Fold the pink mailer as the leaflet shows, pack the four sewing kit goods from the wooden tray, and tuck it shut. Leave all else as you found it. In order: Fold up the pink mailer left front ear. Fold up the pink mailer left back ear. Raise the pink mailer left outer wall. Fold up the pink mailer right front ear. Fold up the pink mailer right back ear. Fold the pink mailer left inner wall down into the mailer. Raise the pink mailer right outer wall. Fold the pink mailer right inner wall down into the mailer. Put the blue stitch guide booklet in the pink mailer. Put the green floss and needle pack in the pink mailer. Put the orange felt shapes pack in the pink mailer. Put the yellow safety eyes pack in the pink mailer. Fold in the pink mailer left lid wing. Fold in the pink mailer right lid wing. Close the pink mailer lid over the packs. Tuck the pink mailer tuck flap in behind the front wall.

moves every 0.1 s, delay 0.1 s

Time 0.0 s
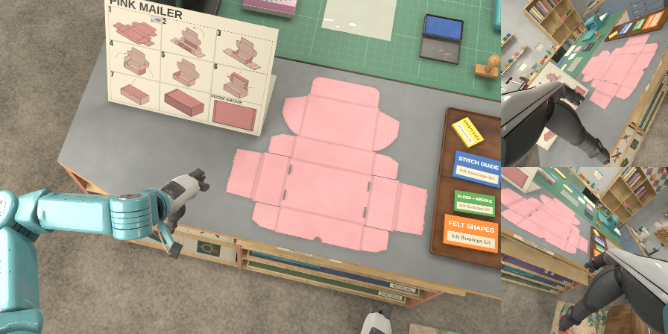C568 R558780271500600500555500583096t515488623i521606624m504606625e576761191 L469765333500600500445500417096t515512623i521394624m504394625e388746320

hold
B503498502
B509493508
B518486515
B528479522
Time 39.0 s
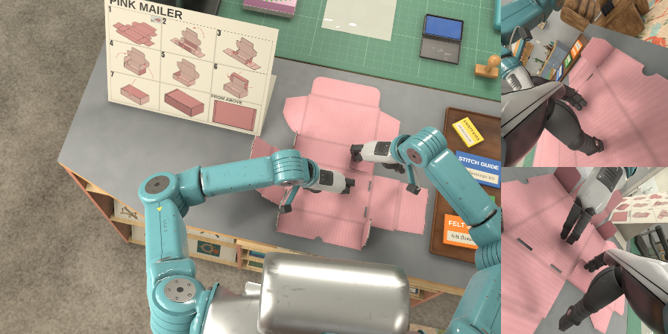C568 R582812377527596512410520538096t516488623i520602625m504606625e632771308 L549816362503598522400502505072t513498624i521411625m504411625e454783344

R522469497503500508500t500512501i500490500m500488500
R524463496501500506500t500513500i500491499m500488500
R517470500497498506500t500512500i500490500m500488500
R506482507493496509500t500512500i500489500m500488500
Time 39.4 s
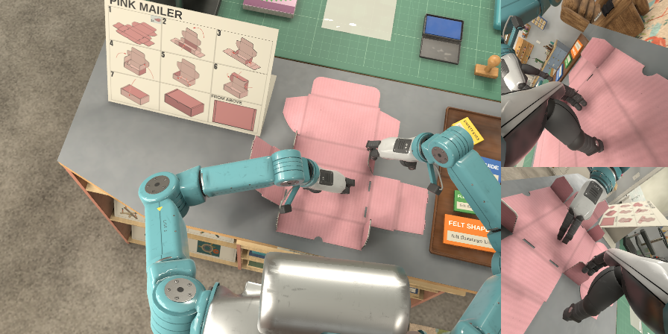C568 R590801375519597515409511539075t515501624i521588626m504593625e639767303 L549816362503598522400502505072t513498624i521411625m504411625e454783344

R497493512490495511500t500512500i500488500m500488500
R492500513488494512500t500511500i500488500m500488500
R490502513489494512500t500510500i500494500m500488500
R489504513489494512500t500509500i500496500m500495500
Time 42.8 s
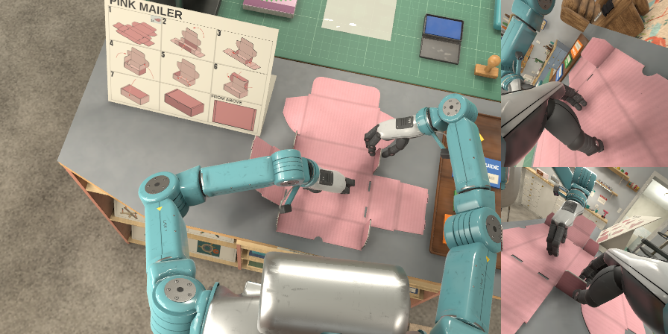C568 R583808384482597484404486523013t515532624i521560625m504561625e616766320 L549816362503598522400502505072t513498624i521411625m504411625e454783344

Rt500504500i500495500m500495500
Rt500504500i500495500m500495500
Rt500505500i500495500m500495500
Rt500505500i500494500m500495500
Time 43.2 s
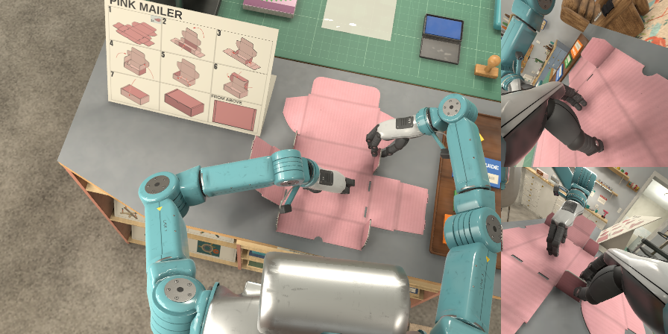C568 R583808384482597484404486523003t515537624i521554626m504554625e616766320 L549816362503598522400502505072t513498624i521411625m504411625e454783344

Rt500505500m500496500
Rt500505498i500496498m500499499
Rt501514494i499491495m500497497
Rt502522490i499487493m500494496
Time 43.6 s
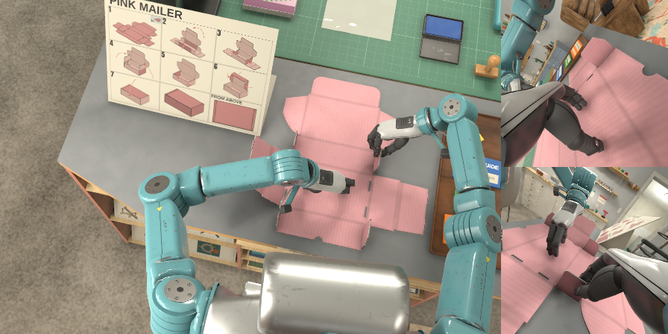C568 R583808384482597484404486523000t515538625i521552626m504553625e616766320 L549816362503598522400502505072t513498624i521411625m504411625e454783344

Rt502522490i499486493
Ri499485494m501493497
Ri498485493
hold
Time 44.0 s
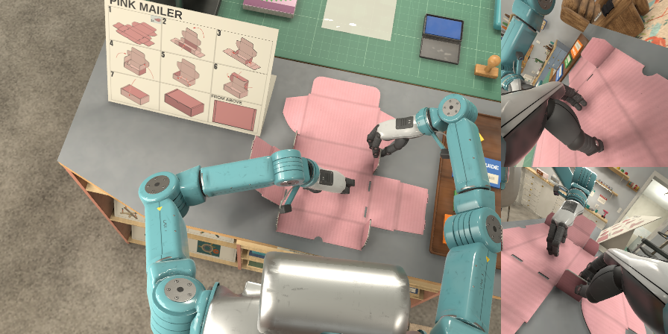C568 R583809384482597484404486523000t516540624i523552625m505552625e616766320 L549816362503598522400502505072t513498624i521411625m504411625e454783344

hold
R500500501
hold
hold
R499497498506500498500
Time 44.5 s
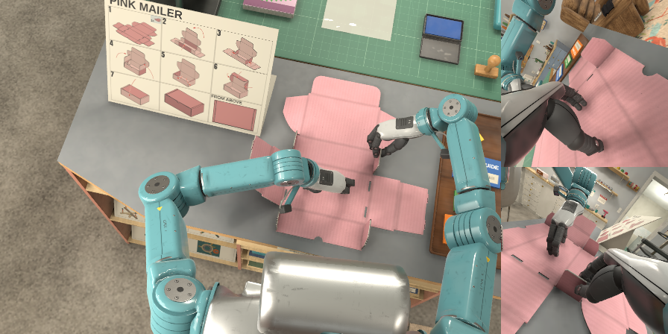C568 R583809384482597484404486523000t516540624i522552625m505552625e616766320 L549816362503598522400502505072t513498624i521411625m504411625e454783344

R498494494512501497500
R499492491514502497500e536513474
R498493490513502498500
R496493488512501498500
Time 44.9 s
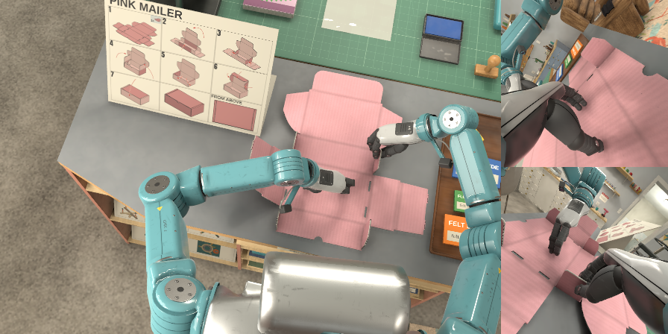C568 R583806381487599500403487523000t516540624i522552625m505552625e629771310 L549816362503598522400502505072t513498624i521411625m504411625e454783344

R496494486510501498500
R496496485509501499500t503522491
R496498484509501499500
R496501483509501498500
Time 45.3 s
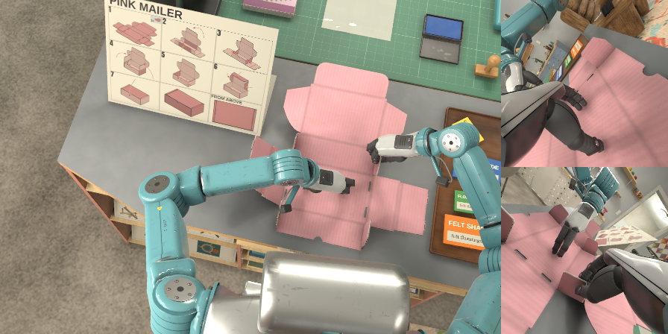C568 R581805377490598514404487523000t515539624i522551625m505552625e635774303 L549816362503598521400502505072t513498624i521411625m504411625e454783344

R495504483510501497500
R495507483512501497500t506522491
R496510483515502497500
R496512484516502496500
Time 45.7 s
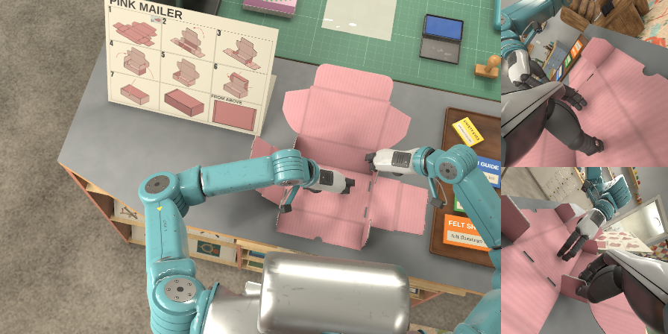C568 R580804371494595531404486522000t513540624i522551625m505552625e642777294 L549816362503598522400502505072t513498624i521411625m504411625e454783344

R496514485517502495500
R496515486517502495500
R497516486516502496500t508522491m500492496
R498517488516502496500
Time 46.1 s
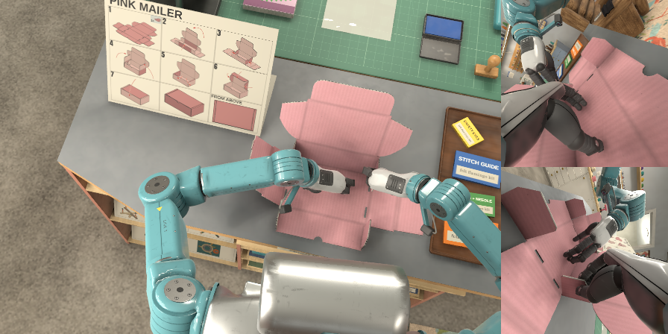C568 R578806365502581558403486522000t513540624i522551625m505553625e648782279 L549816362503598522400502505072t513498624i521411625m504411625e454783344

R498517490516503496500
R499513494510502497500
hold
hold
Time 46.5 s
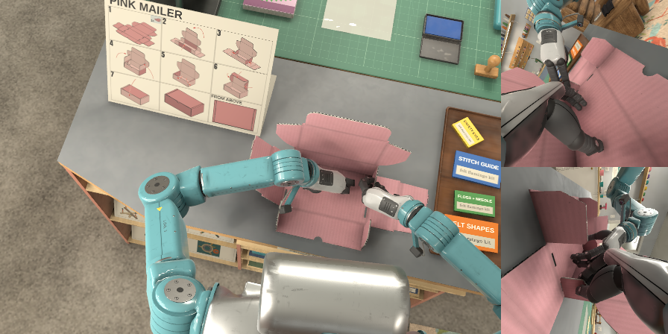C568 R577809361507568573403486522000t514540624i522551625m505553625e648786272 L549816362503598522400502505072t513498624i521411625m504411625e454783344

Rt509522491
hold
R503502506492500501500
R504497511484499503500
R505494515480498504500
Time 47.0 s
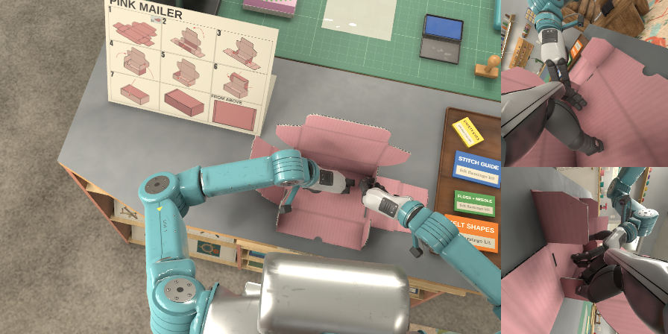C568 R578808362505572569404486522000t514540624i522551625m505553625e648783276 L549816362503598522400502505072t513498624i521411625m504411625e454783344

R505495515479498504500
R505496516479497504500
R505497517479497504500
R505498518479497505500t509522490i497485493
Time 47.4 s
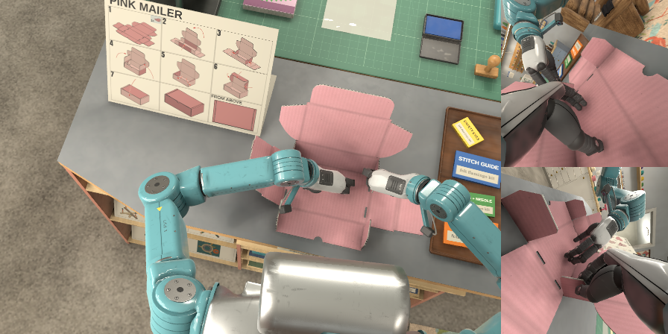C568 R579805366499587549404486523000t515540624i522551625m505553625e647779285 L549816362503598522400502505072t513498624i521411625m504411625e454783344

R504498518480498505500
R503500513487499503500
R501501507
hold
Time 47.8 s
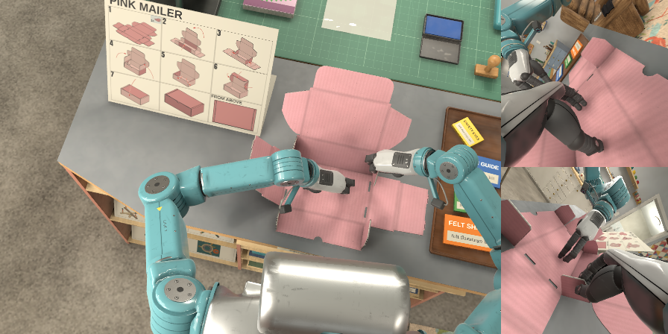C568 R580804371492596526404486523000t515540624i522552625m505553625e641775296 L549816362503598522400502505072t513498624i521411625m504411625e454783344

hold
hold
hold
R500503502
Rt509521491m500491495
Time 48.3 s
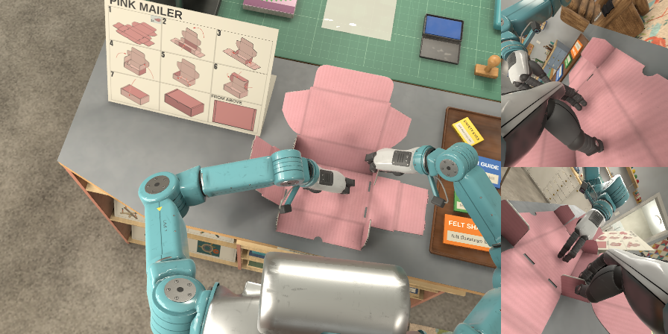C568 R580804371492596525404486523000t515540624i522552625m505553625e641775296 L549816362503598522400502505072t513498624i521411625m504411625e454783344

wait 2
Rt505512495i498491496m500495497
Rt500501500i500499500m500499500
Rt500499500i500501500m500501500
Rt500499500i501502500m500502500
Rt501499500i500502500m500502500
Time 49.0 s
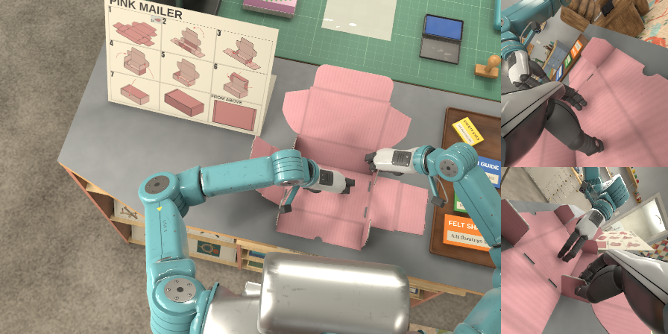C568 R580804371492596525404486523000t515538624i522553626m505554626e641775296 L549816362503598522400502505072t513498624i521411625m504411625e454783344

Rt501498500i500503500m500503500
Rt501492500i500509500m500508500
Rt500487500i500514500m499513500
Rt500489500
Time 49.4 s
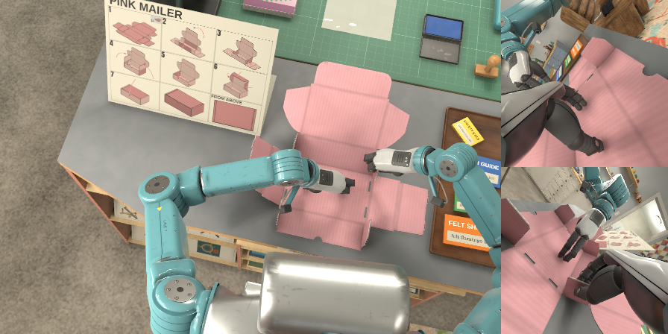C568 R580805371492596525404486523007t516535624i522557625m505558625e641776296 L549816362503598522400502505072t513498624i521411625m504411625e454783344

Rm499507500
Ri499503500
Rt500499500
hold
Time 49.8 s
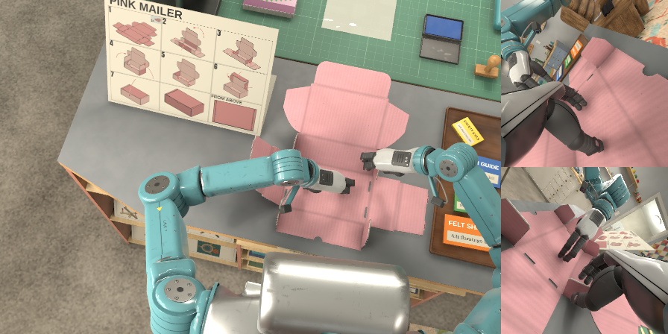C568 R580805371492596525404486523030t515524624i521569625m504569625e641776296 L549816362503598522400502505072t513498624i521411625m504411625e454783344

hold
R501496502
R501484502499499500500
R500476499
R498475494499500500500e505486502
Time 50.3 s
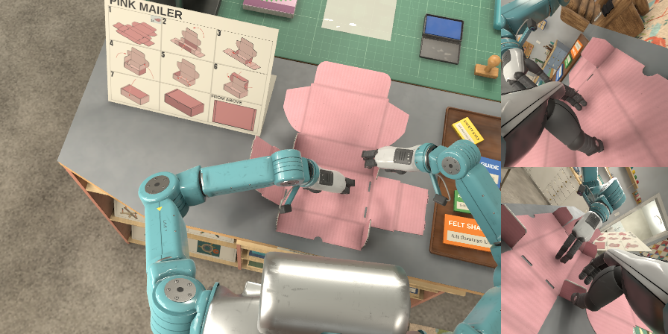C568 R580799371492597525403486522030t515524624i521569625m504569625e641773297 L549816362503598522400502505072t513498624i521411625m504411625e454783344

R496483485
R493494471500500500500
R491503461501500500500
R490506456
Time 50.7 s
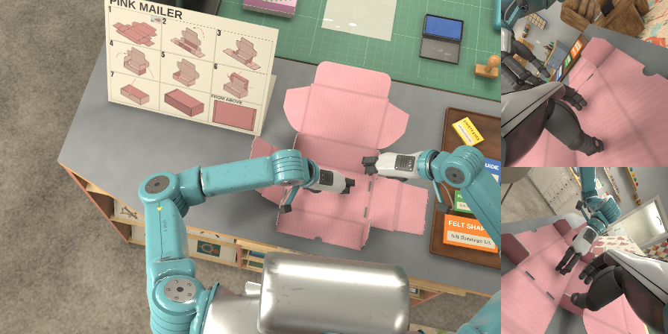C568 R578794362493597525404487523030t515524624i521569625m504569625e645771294 L549816362503598522400502505072t513498624i521411625m504411625e454783344

R489506455501500500500
R489506455501500500500
R489506455501500500500
R490507455501500500500
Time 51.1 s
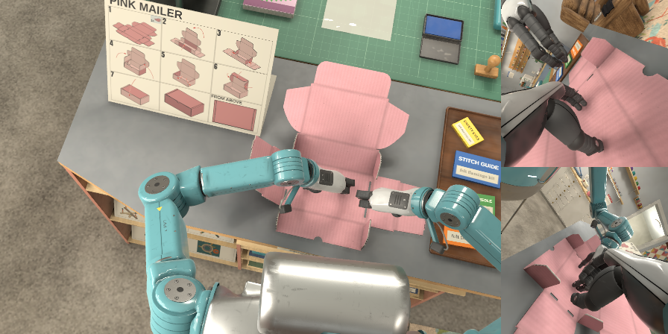C568 R573797340493596528404487523030t515524624i521569625m504569625e652772279 L549816362503598522400502505072t513498624i521411625m504411625e454783344

R491506464
R495503482
hold
hold
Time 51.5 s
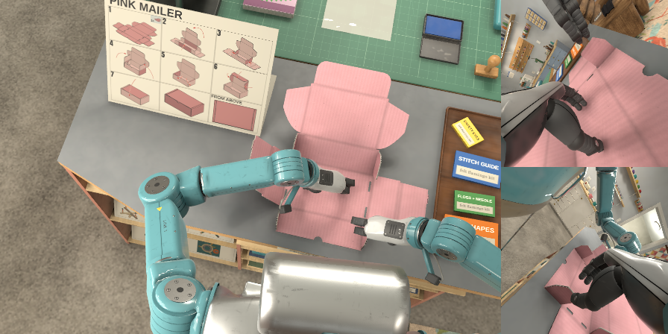C568 R570798330493596529404486523030t515524624i521569625m504569625e655771274 L549816362503598522400502505072t513498624i521411625m504411625e454783344

hold
hold
R501512502501500500500
R501523502502500500500
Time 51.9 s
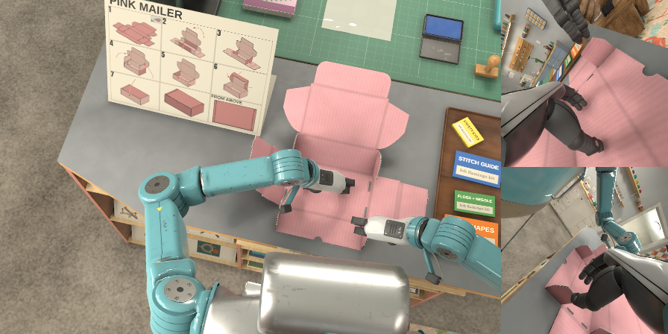C568 R570798330493596529404486523030t515524624i521569625m504569625e654771274 L549816362503598522400502505072t513498624i521411625m504411625e454783344

R500528501502500499500
R500525501502500499500
R500516501
hold
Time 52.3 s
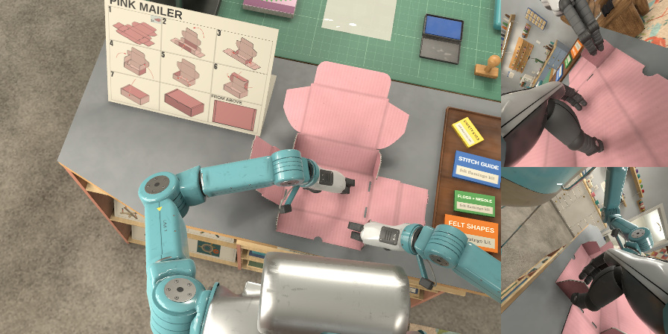C568 R570809330494595532403486522030t515524624i521569625m504569625e654775270 L549816362503598522400502505072t513498624i521411625m504411625e454783344

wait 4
R500500502
hold
hold
hold
Rt500504500i500495500m500495500
hold
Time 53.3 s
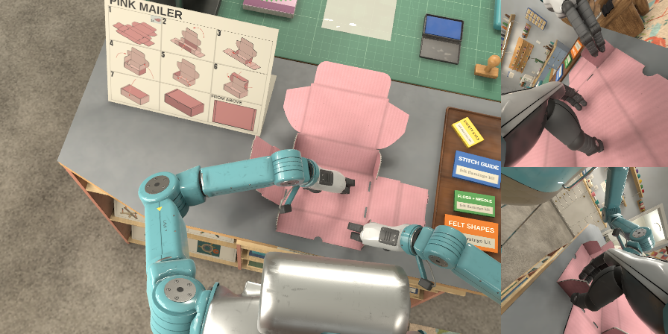C568 R570809330494595532403487522030t515524624i521569625m504569625e654775270 L549816362503598522400502505072t513498624i521411625m504411625e454783344

Rt500504500i500495500m500495500
Rt500504500i500495500m500495500
Ri500495500m500495500
Rt500503500i500495500m500495500
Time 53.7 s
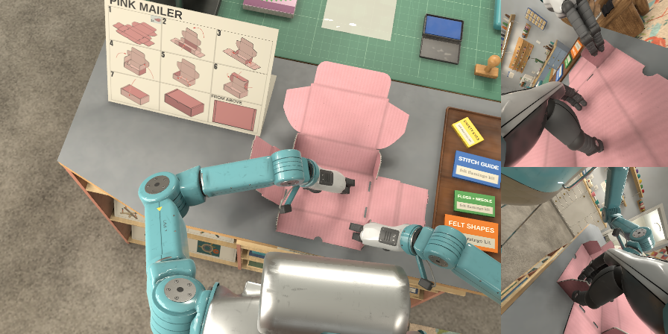C568 R570809330494595532403487522018t516529624i521563626m504562626e654775270 L549816362503598522400502505072t513498624i521411625m504411625e454783344

Rt499503500i500494500m500494500
Rt499504500i500494500m500495500
Rt500504500i500494500m500494500
Rt500504500i500494499m500494499
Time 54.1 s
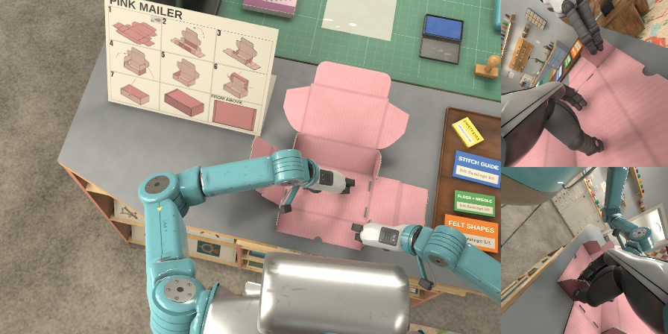C568 R570809330494595532403487522007t515533624i521556626m504556626e654775270 L549816362503598522400502505072t513498624i521411625m504411625e454783344

Rt500504500
Rt500504500i500497500m500497500
Rt500504499i500498500m500499500
Rt501512496i499492497m500496498
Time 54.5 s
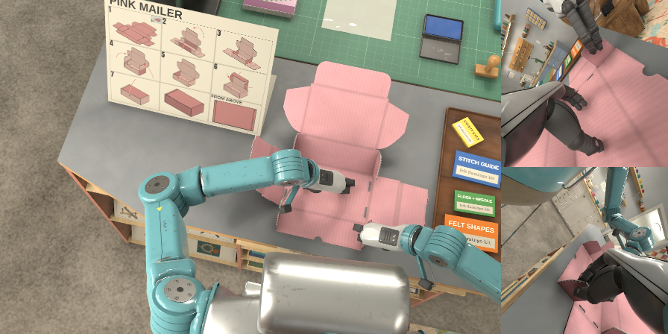C568 R570809330494595532403487522001t515536625i521552626m504552626e654775270 L549816362503598522400502505072t513498624i521411625m504411625e454783344

Rt502520492i499487494m500493496
Rt503522491i499486493m500492496
Rt503522491i499485493m501491496
R500500502499500500500
R501497506493500502500
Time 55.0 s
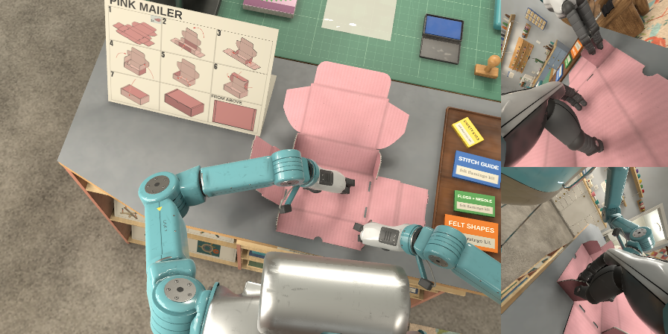C568 R570809330494595532403487522000t515538624i522550625m504551625e654775270 L549816362503598522400502505072t513498624i521411625m504411625e454783344

R503494510488499503500e498494516
R503493513486498503500
R503493513486498503500
R503493515489499503500
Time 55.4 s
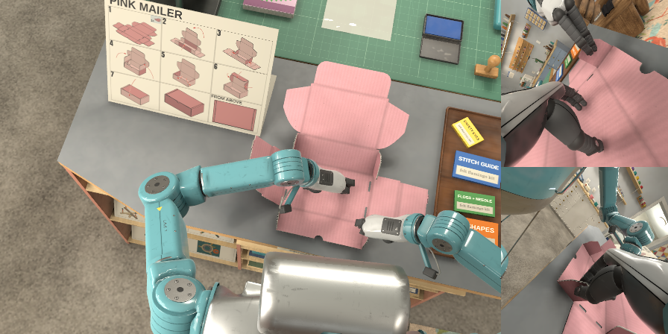C568 R571807332490598515403487522000t515538624i517550625m505550625e652774277 L549816362503598522400502505072t513498624i521411625m504411625e454783344

R503493516494499502500
R504494518496500501500
R504495518496500501500t501523490
R504498519495500502500
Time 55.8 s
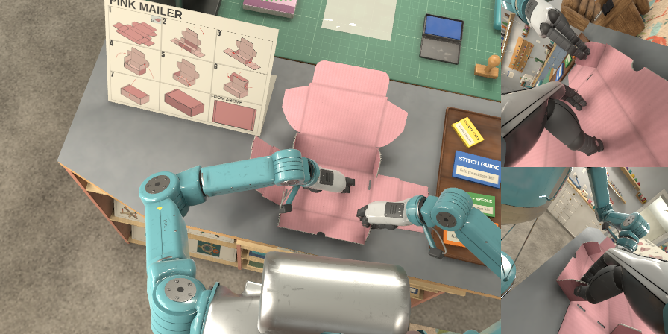C568 R572805337488599505403487523000t516537624i517549625m505550626e651774282 L549816363503597522400502504072t512497624i520410625m504411625e454783344

R504500519494499502500
R504503520490499502500
R504506520486499503500
R504508520484498503500
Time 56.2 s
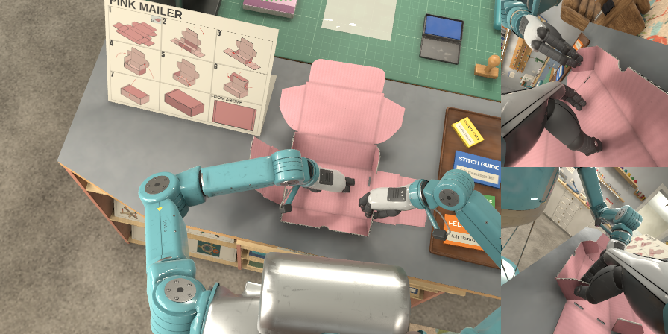C568 R573805342484599494404486522000t516538624i517550625m505550626e647775288 L549816363503597522400502504071t511497624i519410625m504411625e454783344

R504510518483498503500
R503510515485498503500t500522491i502485493m500491494
R503510511488499502500
R503510509490499502500
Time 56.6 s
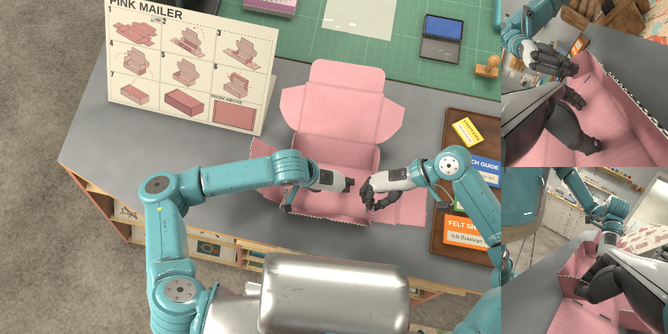C568 R574806348480593471404486522000t516538624i518550625m505550626e640776298 L549816363503597522400502504071t511497624i519410625m504411625e454783344

R503511509490499502500t497522491i498488495m501492496
R503513511486498502500
R503515512484498502500
R501513508489498502500i498486494m500491495
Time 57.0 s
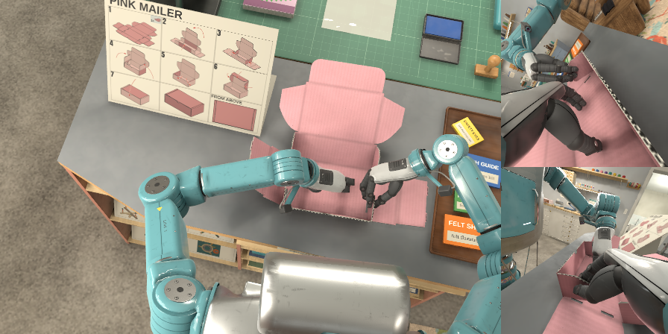C568 R575808352476585453404486523000t518539624i522551626m505551626e631776306 L549816363503597522400502504071t511497624i519410625m504411625e454783344

hold
R501507500t496520491
Ri494488494
hold
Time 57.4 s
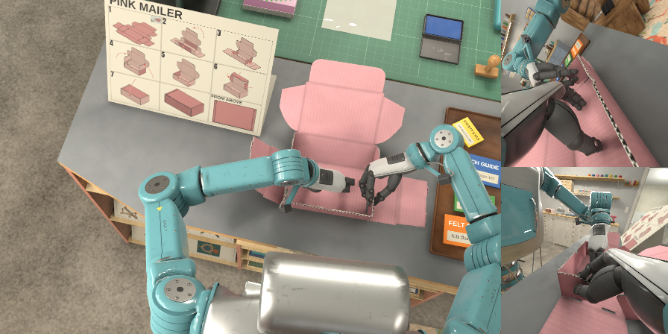C568 R575809353475581447404485522000t518539624i527550626m504551626e629776308 L549816363503597522400502504071t511497624i519410625m504411625e454783344

R501504501503499498500
R502501504509497497500t497519492i497485493
R502502507507496498500
R503505511497497500500
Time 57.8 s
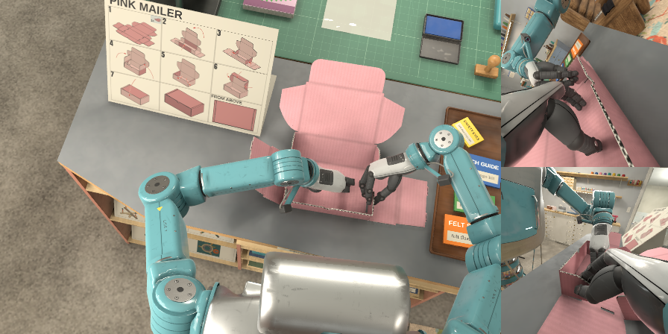C568 R576809353479585452403486518000t517539623i523551626m504551626e629776308 L549816363503597522400502504071t511496624i519410625m504411625e454783344

R503507511492498501500
hold
R501503503499500500500
hold
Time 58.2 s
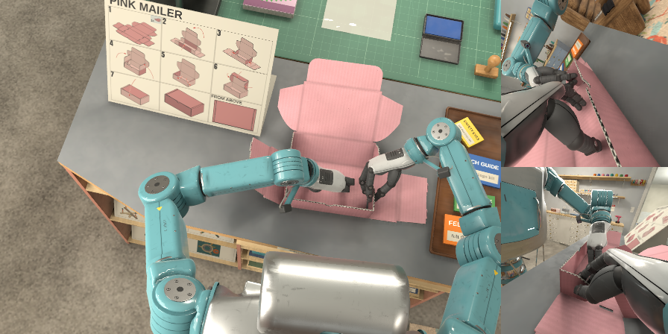C568 R576810355479581446402486517000t517539624i524551625m504550626e624775312 L549816363503597522400503504071t510496624i519410625m504411625e454783344

hold
L498511502498499500500
L498506504498497500500t505500500i502501500m500499500
L499502506498495500500t505502500i501499500m500497500
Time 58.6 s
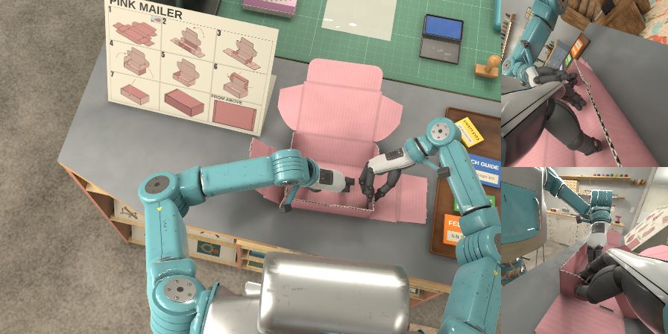C568 R576810355479581446402486517000t517539624i524551625m504550626e624775312 L549816363503597522400502504071t510496624i520409625m504411625e454783344

L499496507499495500500t504504500i500498500m500496500
L493479504
L487463501500498499500
L486462499498495500500
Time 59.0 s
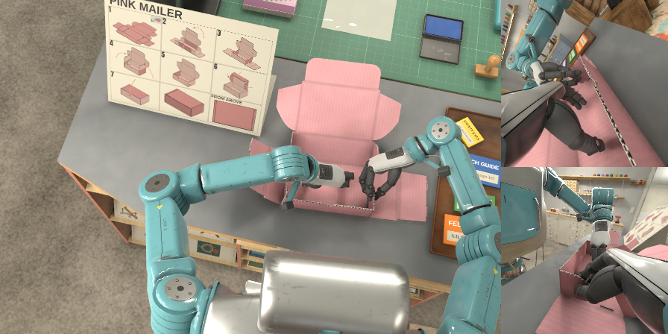C568 R576810356479581446403486517000t517539624i524551625m504550626e624775312 L548813365502598521400502498076t515499624i521408625m504407625e454782345

R501503500 L490471497496491502500
Rt496519492i495484493m501490494 L496484497494488503500e504488506
L501494497493486503500
L503499497492485503500
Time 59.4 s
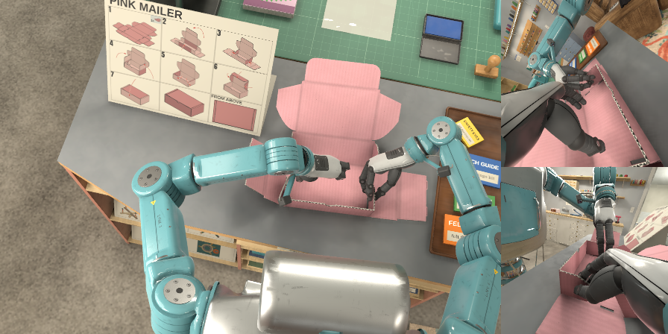C568 R576810356479581446403486517000t517539624i524551625m504550625e624774312 L543800364498599516401500486078t515499624i521407625m504407625e453775348

L503500497492484502500
L503500497493484503500
L503500497493485503500
L503500497493485503500
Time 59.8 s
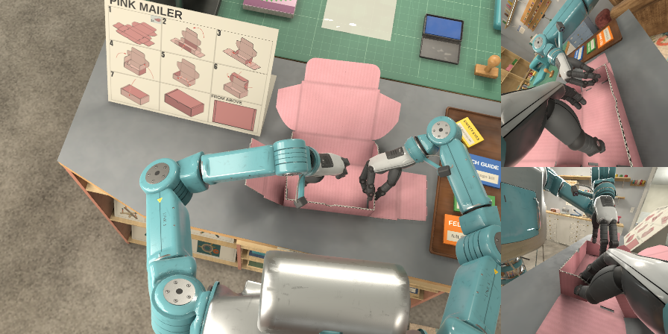C568 R576809356479581446402486517000t516538624i523551626m504550625e624774312 L544800361491600502408493462078t515499624i521407625m504407625e459775349

L503501497493485503500
L502501497493485503500
L502500497493486502500
L502500499496491501500
